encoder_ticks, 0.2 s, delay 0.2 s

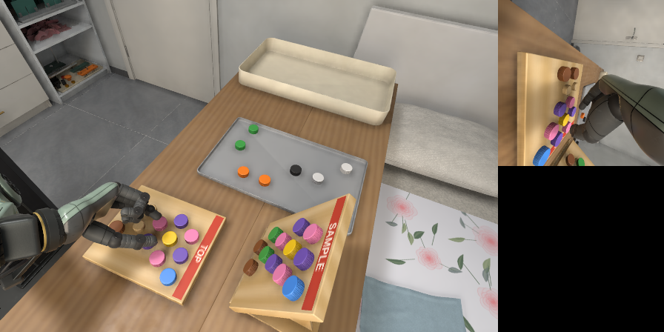R joints 19 2 127 62 -108 -127, 507 65 72, 74 32 -59, -47 88 -11, 23, tips 19 27 149, 20 86 150, 8 52 89, -14 49 80. Torso joints 492. Base. Camera 768 -104 574, -21 61 -76, 92 39 5
2262,2071,3491,2756,824,608,23,19,27,149,20,86,150,8,52,89,-14,49,80,492,0,0,2048

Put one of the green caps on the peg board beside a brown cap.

2083,2095,3477,2698,899,693,24,19,27,149,20,86,150,8,52,89,-13,49,80,492,0,0,2048
